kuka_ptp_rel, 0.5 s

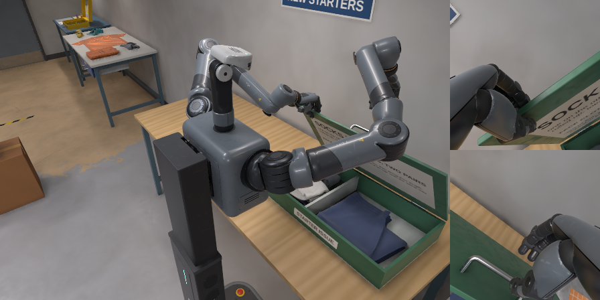R joints 94 53 -59 85 86 -97 51, 631 -124 531, -28 0 -96, 96 1 -28, 36, tips 17 21 123, 26 73 125, 6 73 125, -15 74 121. L joints 122 75 -125 138 29 -60 114, 567 109 422, 42 1 -91, -91 -1 -42, 6, tips 17 -35 123, 24 -57 124, 6 -58 124, -14 -58 121. Torso joints 770. Base. Camera -377 -724 1076, 42 71 -56, 84 -54 -6

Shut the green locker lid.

R: PTP_REL {A1 -3.87, A2 0.81, A3 -0.68, A4 3.33, A5 -1.98, A6 2.98, A7 1.34}
R: GRIP(36.4)
R: SET_middle({middle_x 0.0, middle_y -1.2, middle_z -0.1})
L: GRIP(0.0)
